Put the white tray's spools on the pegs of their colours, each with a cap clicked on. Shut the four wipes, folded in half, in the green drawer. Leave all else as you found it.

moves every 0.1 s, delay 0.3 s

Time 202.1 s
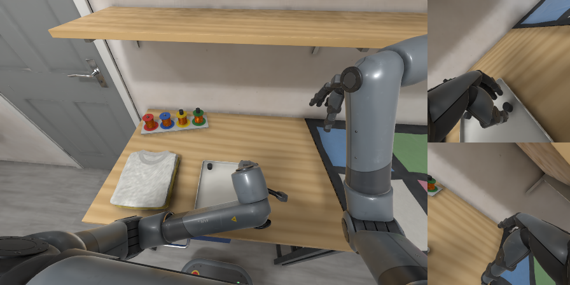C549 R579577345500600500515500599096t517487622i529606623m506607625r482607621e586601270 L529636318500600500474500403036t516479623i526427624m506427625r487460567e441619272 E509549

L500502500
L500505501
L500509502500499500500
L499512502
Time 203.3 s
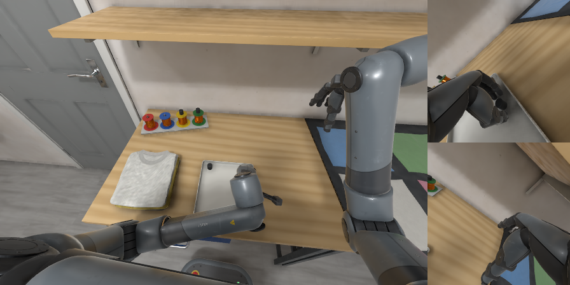C549 R579577345500600500515500599096t517487622i529606623m506607625r482607621e586601270 L529645319500600500475500403036t516479623i526427624m506427625r487460567e439620270 E509549

Lt501492500i499507500m500509500
Lt500489500i499511500m500512500
Lt500490500i499511500m500512500
Lt500492501i500505500m500506500
Lt500504500i500502500m500500499
Lt501491497i500504498m500506497r500500499
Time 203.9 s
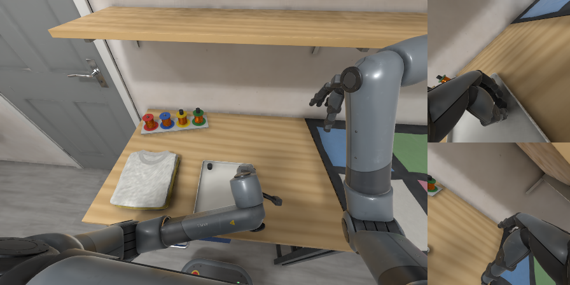C549 R579577345500600500515500599096t517487622i529606623m506607625r482607621e586601270 L529645319500600500475500403026t517475623i525431624m506432625r487460567e439620270 E509549

Lt502480492i499510496m500511494r500500497
Lt503470488i499513495m500514494
Lr500500497
Li499514495m500514494r500500497
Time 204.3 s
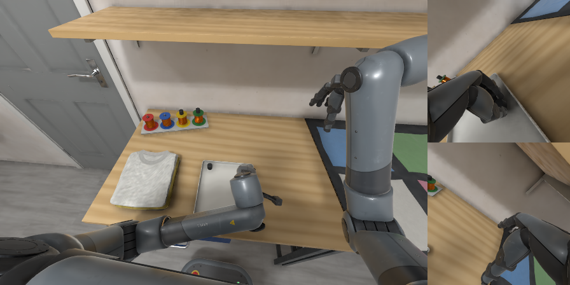C549 R579577345500600500515500599096t517487622i529606623m506607625r482607621e586601270 L529645319500600500475500403016t517471624i525439625m506439624r487459566e439620270 E509549

Lm500515493
Lt504473489r500500497
Lr500500497
hold
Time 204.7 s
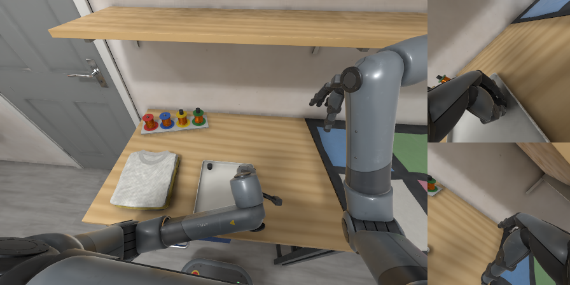C549 R579577345500600500515500599096t517487622i529606623m506607625r482607621e586601270 L529645319500600500475500403012t516468623i525439624m506439624r487459563e439620270 E509549

L500498500r500499497
L500491500
L500481501e503497507
L498471506r500499499e505496512
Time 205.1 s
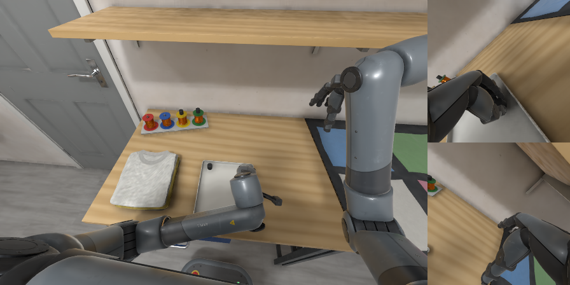C549 R579577345500600500515500599096t517487622i529606623m506607625r482607621e586601270 L529645319500600500475500403012t516468623i525439624m506440624r487459559e439620270 E509549

L495466513
L492468523
L489474531
L485479535
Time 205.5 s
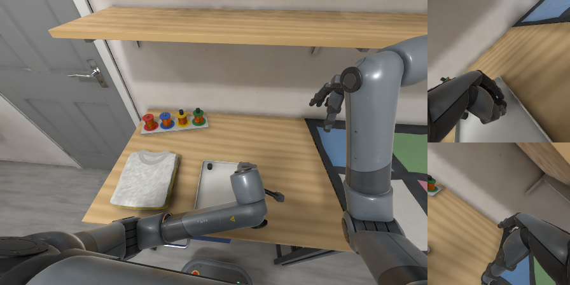C549 R579577345500600500515500599096t517487622i529606623m506607625r482607621e586601270 L529638320501600500475500403012t517468623i525439624m506440624r487458557e440619273 E509549

L481482535
L476488533
L471493531500498500500
L467496530e481494506
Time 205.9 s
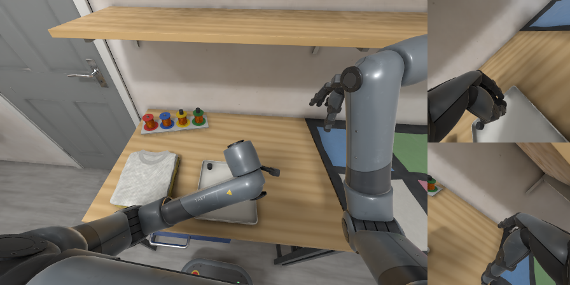C549 R579577345500600500515500599096t517487622i529606623m506607625r482607621e586601270 L524626332501600500475500403012t517468623i525439624m506440624r486458557e442616279 E509549

L466498528501498501500
L466499528501498501500
L466499528500498500500
L467498528500498500500
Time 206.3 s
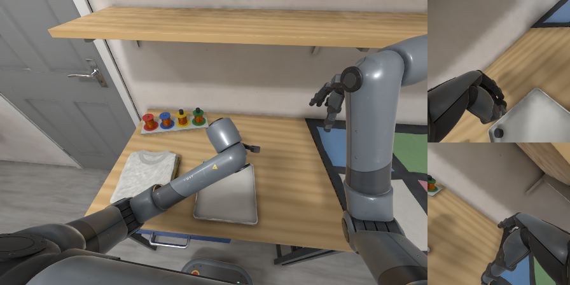C549 R579577345500600500515500599096t517487622i529606623m506607625r482607621e586601270 L513622346501600499477499403012t517468623i525439624m506440624r486458557e436614283 E509549

L466498528500498500500
L467499528501498500500
L466499528501498500500
L467499528500498500500
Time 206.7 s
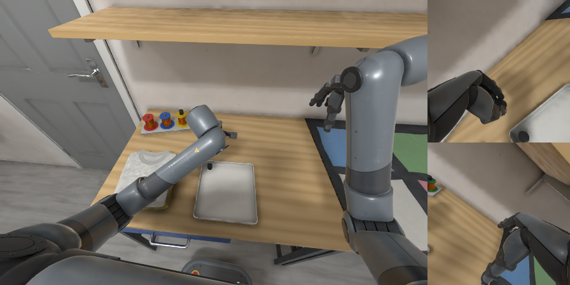C549 R579577345500600500515500599096t517487622i529606623m506607625r482607621e586601270 L500622357500600500479500402012t517468623i525439624m506440624r486458557e429612284 E509549

L467498528500498500500
L466498528500498501500e487489508
L467498528500498500500
L466498528501498500500
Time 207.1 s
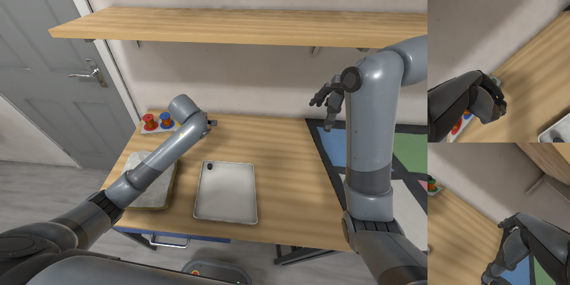C549 R579577345500600500515500599096t517487622i529606623m506607625r482607621e586601270 L484621371500600500482500402012t517468623i525439624m506440624r486458557e424609286 E509549

L466499528501498500500
L467499528500498500500
L467498528500498500500
L467498528501498501500
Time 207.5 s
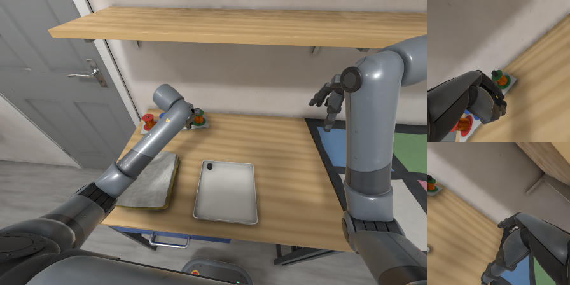C549 R579577345500600500515500599096t517487622i529606623m506607625r482607621e586601270 L469621383500600500485500401012t517468623i525439624m506440624r486458557e419604289 E509549

L466498528501498501500
L466499528500498500500
L467498528500498500500
L470499526501498500500
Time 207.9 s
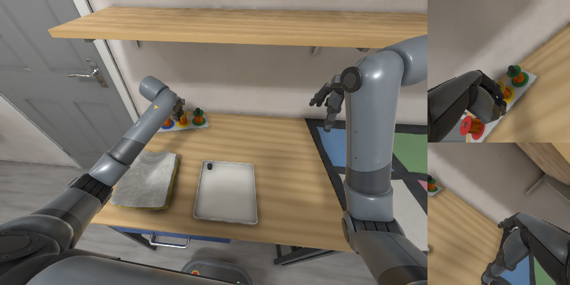C549 R579577345500600500515500599096t517487622i529606623m506607625r482607621e586601270 L455620395500600500488500401012t517468623i525439624m506440624r486458557e417600293 E509549

L474500522501498500500
L484506513
L493511506
L499509501
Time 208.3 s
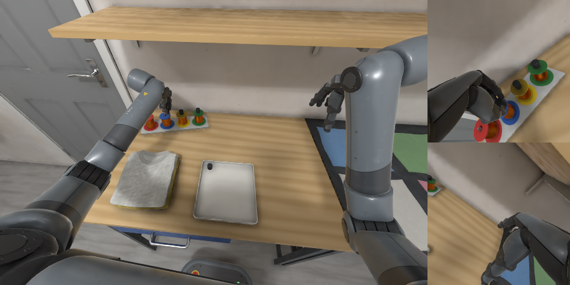C549 R579577345500600500515500599096t517487622i529606623m506607625r482607621e586601270 L442620406500600499490499400012t517468623i525439624m506440624r486458557e417593299 E509549

hold
hold
L501500500
hold
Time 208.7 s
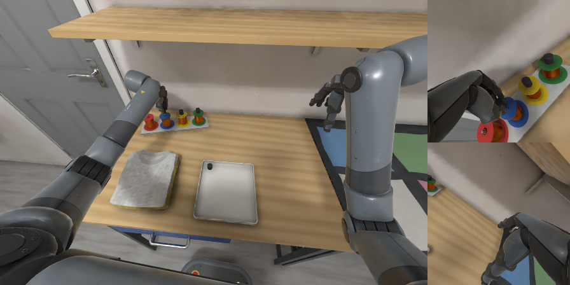C549 R579577345500600500515500599096t517487622i529606623m506607625r482607621e586601270 L436623411500600500492500400012t517468623i525439624m506440624r486458557e417592300 E509549

L500501500
L500502500
L499503500
L500503500
L500503500
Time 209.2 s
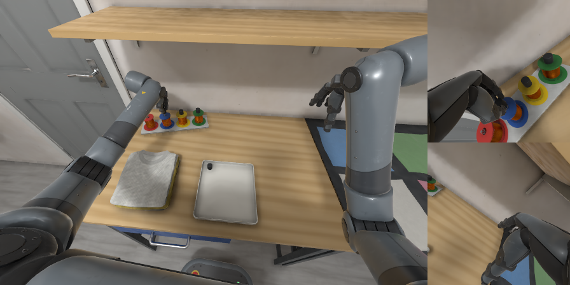C549 R579577345500600500515500599096t517487622i529606623m506607625r482607621e586601270 L436623411500600500492500400012t517468623i525439624m506440624r486458557e417592300 E509549

L500503500
hold
L500502499
hold
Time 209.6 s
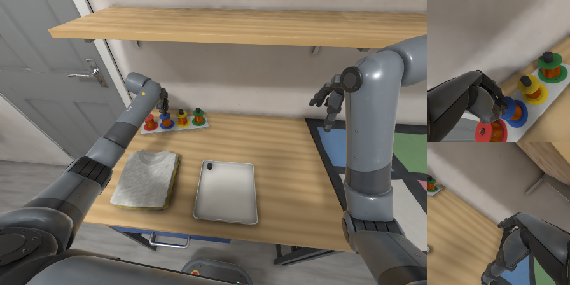C549 R579577345500600500515500599096t517487622i529606623m506607625r482607621e586601270 L436625411500600500492500400012t517468623i525439624m506440624r486458557e417592300 E509549

L500502500
hold
L500502500
hold
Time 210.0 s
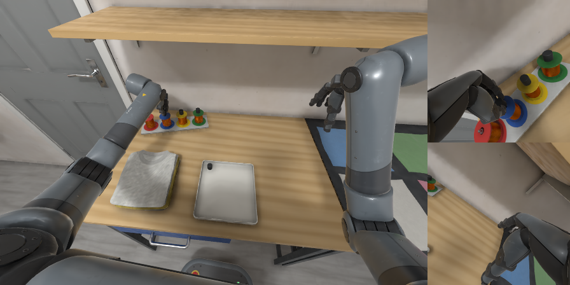C549 R579577345500600500515500599096t517487622i529606623m506607625r482607621e586601270 L436626411500600500492500400012t517468623i525439624m506440624r486458557e417592300 E509549

L500502500
L500502500
hold
L500501500
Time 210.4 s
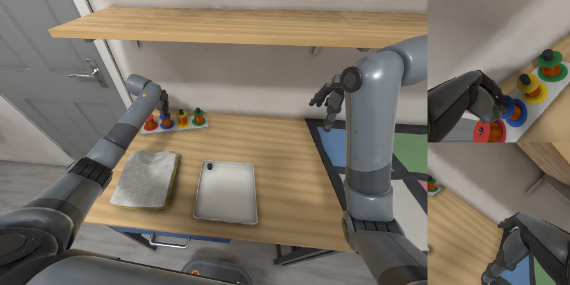C549 R579577345500600500515500599096t517487622i529606623m506607625r482607621e586601270 L436626411500600500492500400012t517468623i525439624m506440624r486458557e418593300 E509549

L500502500
L500502500
L500502500
L500502500
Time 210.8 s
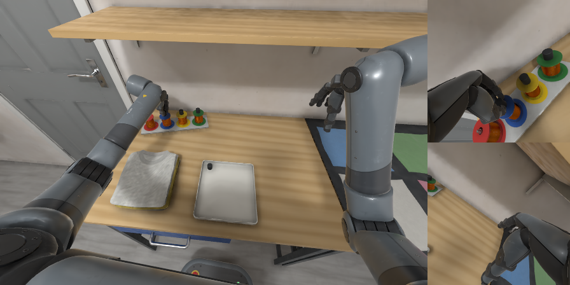C549 R579577345500600500515500599096t517487622i529606623m506607625r482607621e586601270 L436627411500600500492500400012t516468623i525439624m506440624r486458557e418593300 E509549

L500503500
hold
L500500500
hold
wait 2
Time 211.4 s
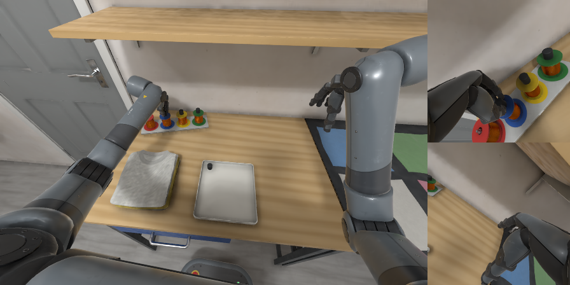C549 R579577345500600500515500599096t517487622i529606623m506607625r482607621e586601271 L436627411500600501492501400012t516468623i525439624m506440624r486458557e418593300 E509549

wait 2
L500501500
L500504500
L500507500
L500508500
L500510500
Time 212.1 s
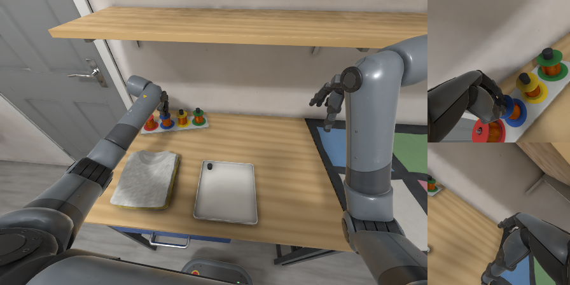C549 R579577345500600500515500599096t517487622i529606623m506607625r482607621e586601270 L436627411500600500492500400012t516468623i525439624m506440624r486458557e418593300 E509549

L500511500
L500511500m500514494
L500512500
L500513500
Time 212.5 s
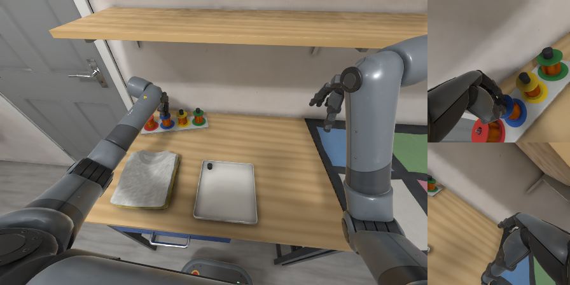C548 R579577345500600500515500599096t517487622i529606623m506607625r482607621e586602271 L436628412500600501492501400012t516468623i525440624m506440624r486458557e418593300 E509549

hold
hold
L500514500
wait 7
L500511500
L500508500
L500505500
L500503500
L501500500
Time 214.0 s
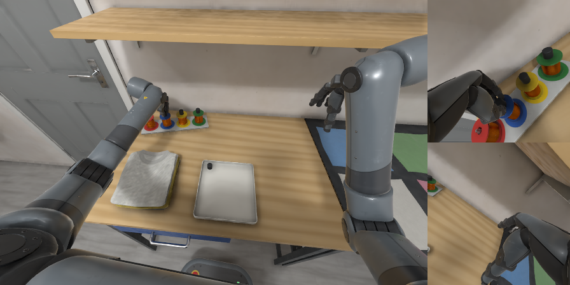C548 R579577345500600501515499599096t517487622i529606623m506607625r482607621e586602271 L436628412500600502492502400012t516468623i525440624m506440624r486458557e418593301 E509549

L501497500
L501496500
L501495500
Lt504474489m500514493
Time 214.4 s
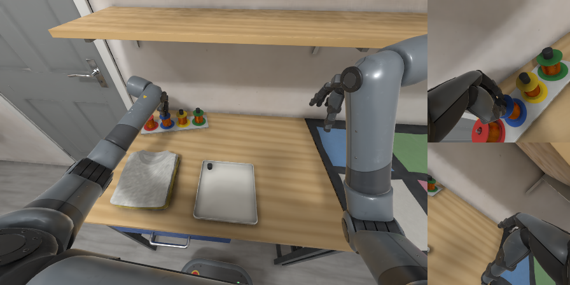C549 R579577345500600500515500599096t517487622i529606623m506607625r482607621e586601271 L436628411500600501492501400012t516468623i525440624m506440624r486458557e418593300 E509549

hold
L501496500t503475490i499513495
L501497500
hold
hold
L500499499
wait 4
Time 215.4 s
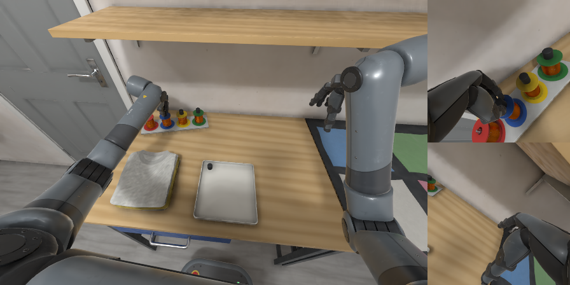C549 R579577345500600500515500599096t517487622i529606623m506607625r482607621e586601270 L436628411500600500492500400012t516468623i525440624m506440624r486458557e418593299 E509549

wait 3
Lt503479493i499511497m500512495
Lt501491498i500504499m500505498
Lt500501500i500499500m500499500
hold
Lt500501500i500498500m500498500
Lt500502500i500498500m500498500
Lt500504500i500496500m500495500
Lt500506500i501493500m500492499r500501505
